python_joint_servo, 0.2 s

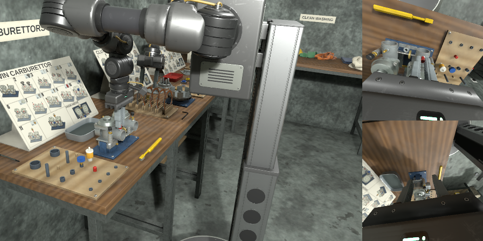R joints 93 50 -100 137 -63 -3 85, 378 -203 1048, 0 34 -94, -100 0 0, 48. L joints 95 6 -115 118 -67 -7 11, 392 70 976, 0 0 -100, 15 99 1, 11. Torso joints 855. Base. Camera -11 989 1428, 18 -90 -40, -97 -22 6
right.servo_j([1.619, 0.867, -1.749, 2.383, -1.103, -0.058, 1.488])
right.gripper.move(0.048)
left.servo_j([1.653, 0.109, -2.002, 2.052, -1.163, -0.120, 0.185])
left.gripper.move(0.011)
torso.move(0.855)
base.move(0.000, 0.000, 0.000)

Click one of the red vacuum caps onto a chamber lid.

left.servo_j([1.639, 0.108, -2.009, 2.045, -1.158, -0.132, 0.178])
left.gripper.move(0.000)
